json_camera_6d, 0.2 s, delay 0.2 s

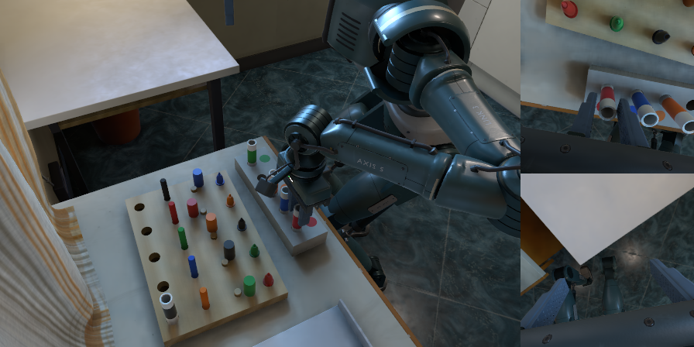R -79 -420 1070, -1 68 74, -7 -73 67, 110. L 73 74 799, -1 67 74, -43 -67 61, 28. Base. Camera 727, 1 -68 -74
{"right": {"position": [-0.079, -0.420, 1.070], "rotation": [-0.997, 0.048, -0.058, -0.074, -0.735, 0.674], "gripper": 0.110}, "left": {"position": [0.073, 0.074, 0.799], "rotation": [-0.904, 0.312, -0.292, -0.427, -0.671, 0.606], "gripper": 0.028}, "base": [0.000, 0.000, 0.000]}

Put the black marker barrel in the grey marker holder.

{"right": {"position": [-0.079, -0.420, 1.070], "rotation": [-0.997, 0.048, -0.058, -0.074, -0.735, 0.674], "gripper": 0.110}, "left": {"position": [0.070, 0.056, 0.775], "rotation": [-0.904, 0.312, -0.292, -0.428, -0.671, 0.606], "gripper": 0.028}, "base": [0.000, 0.000, 0.000]}
